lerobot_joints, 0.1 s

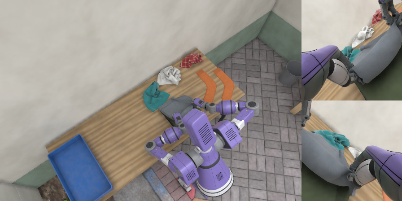R joints 46 86 -48 135 13 -41 70, 445 -273 124, 29 2 -96, 94 19 29, 0, tips 18 45 122, 20 61 126, 4 59 125, -13 53 122. L joints 83 19 -85 124 7 -95 72, 439 -67 127, 29 1 -96, -91 32 -27, 0, tips 19 -43 122, 21 -60 127, 4 -56 125, -12 -50 122. Torso joints 425. Base. Camera -62 449 1983, 37 -21 -90, -58 -82 -5
{"right_j1.pos": 46.1, "right_j2.pos": 86.5, "right_j3.pos": -47.7, "right_j4.pos": 134.7, "right_j5.pos": 13.4, "right_j6.pos": -41.0, "right_j7.pos": 70.2, "right_grip.pos": 0, "right_thumb_x.pos": 18.1, "right_thumb_y.pos": 45.0, "right_thumb_z.pos": 121.9, "right_index_x.pos": 20.2, "right_index_y.pos": 60.8, "right_index_z.pos": 126.3, "right_middle_x.pos": 4.3, "right_middle_y.pos": 59.0, "right_middle_z.pos": 125.4, "right_ring_x.pos": -13.0, "right_ring_y.pos": 52.9, "right_ring_z.pos": 121.7, "left_j1.pos": 83.2, "left_j2.pos": 18.6, "left_j3.pos": -85.4, "left_j4.pos": 123.9, "left_j5.pos": 6.7, "left_j6.pos": -94.9, "left_j7.pos": 72.2, "left_grip.pos": 0, "left_thumb_x.pos": 18.9, "left_thumb_y.pos": -42.9, "left_thumb_z.pos": 122.4, "left_index_x.pos": 21.3, "left_index_y.pos": -60.0, "left_index_z.pos": 126.6, "left_middle_x.pos": 4.0, "left_middle_y.pos": -55.9, "left_middle_z.pos": 124.9, "left_ring_x.pos": -12.3, "left_ring_y.pos": -49.6, "left_ring_z.pos": 121.9, "t1.pos": 425.4, "forward.pos": 0.0, "left.pos": 0.0, "turn_left.pos": 0.0}

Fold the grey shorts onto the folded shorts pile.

{"right_j1.pos": 40.5, "right_j2.pos": 88.4, "right_j3.pos": -50.5, "right_j4.pos": 136.5, "right_j5.pos": -1.2, "right_j6.pos": -40.6, "right_j7.pos": 81.2, "right_grip.pos": 0, "right_thumb_x.pos": 20.3, "right_thumb_y.pos": 75.5, "right_thumb_z.pos": 103.7, "right_index_x.pos": 19.6, "right_index_y.pos": 35.1, "right_index_z.pos": 114.6, "right_middle_x.pos": 4.1, "right_middle_y.pos": 47.5, "right_middle_z.pos": 120.0, "right_ring_x.pos": -13.0, "right_ring_y.pos": 52.3, "right_ring_z.pos": 121.6, "left_j1.pos": 79.8, "left_j2.pos": 18.3, "left_j3.pos": -89.8, "left_j4.pos": 125.4, "left_j5.pos": -0.2, "left_j6.pos": -96.4, "left_j7.pos": 74.3, "left_grip.pos": 0, "left_thumb_x.pos": 20.4, "left_thumb_y.pos": -74.6, "left_thumb_z.pos": 104.0, "left_index_x.pos": 19.3, "left_index_y.pos": -32.3, "left_index_z.pos": 113.7, "left_middle_x.pos": 4.7, "left_middle_y.pos": -44.8, "left_middle_z.pos": 119.1, "left_ring_x.pos": -12.3, "left_ring_y.pos": -49.5, "left_ring_z.pos": 121.9, "t1.pos": 425.4, "forward.pos": 0.1, "left.pos": 0.1, "turn_left.pos": 0.0}
